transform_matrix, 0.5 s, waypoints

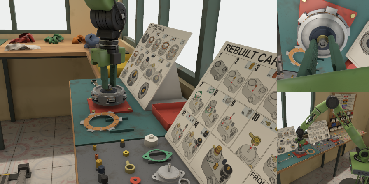R 809 81 873, 0 0 -100, 99 -13 0, 25. Base. Camera 185 -480 1154, 77 54 -33, 58 -81 4
matrix: 0.134 0.991 0.000 0.809 0.991 -0.134 0.002 0.081 0.002 -0.001 -1.000 0.873; gripper: 0.025
base: 0.000 0.000 0.000

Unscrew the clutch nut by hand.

matrix: 0.649 0.761 0.000 0.809 0.761 -0.649 0.002 0.081 0.002 -0.001 -1.000 0.873
